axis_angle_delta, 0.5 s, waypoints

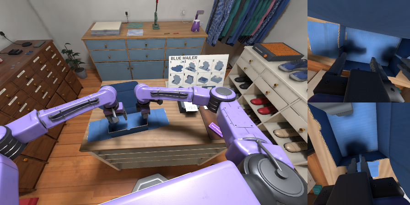R 497 -72 931, 0 0 -100, 100 -5 0, 15. L 502 88 951, 1 0 -100, -5 -100 0, 74. Base. Head -16 52. Camera 120 -21 1538, 59 -17 -79, -27 -96 0

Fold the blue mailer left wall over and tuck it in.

right position: 0.1 0.0 -0.8; rotation: -0.97 0.24 0.02 0.2; gripper: 1.5
left position: 1.3 12.7 -0.4; rotation: 0.08 1.00 0.05 0.3; gripper: 4.4
base: 0.0 0.0 0.0
